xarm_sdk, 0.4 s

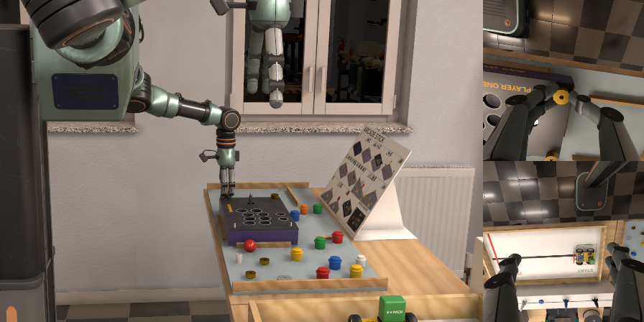R 329 -399 534, 0 0 -100, 0 100 0, 126, tips 0 -75 146, 12 74 147, -12 74 147. L 375 625 81, 0 0 -100, -10 100 0, 13, tips 0 15 145, 12 -15 147, -12 -16 146. Base. Camera 180 -1311 649, 12 96 -23, 99 -12 2
right.set_servo_cartesian([329.4, -399.2, 534.1, -180.0, -0.1, -180.0])
right.set_gripper_position(850)
right.move_thumb(0.0, -74.9, 145.6)
right.move_index(11.5, 73.6, 146.7)
right.move_middle(-11.5, 73.6, 146.7)
left.set_servo_cartesian([375.0, 624.8, 81.4, -179.7, 0.2, -174.4])
left.set_gripper_position(90)
left.move_thumb(0.0, 15.0, 145.0)
left.move_index(11.5, -15.0, 146.6)
left.move_middle(-11.5, -15.9, 145.8)
base.move(0.0, 0.0, 0.0)

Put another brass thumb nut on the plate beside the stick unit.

right.set_servo_cartesian([329.8, -399.0, 534.1, -180.0, -0.2, -180.0])
left.set_servo_cartesian([378.0, 624.5, 81.3, -180.1, -0.1, -228.7])
left.set_gripper_position(0)
left.move_thumb(0.0, -3.9, 136.0)
left.move_index(11.5, 1.4, 140.3)
left.move_middle(-11.5, -0.6, 139.6)
base.move(-0.1, 0.0, 0.0)
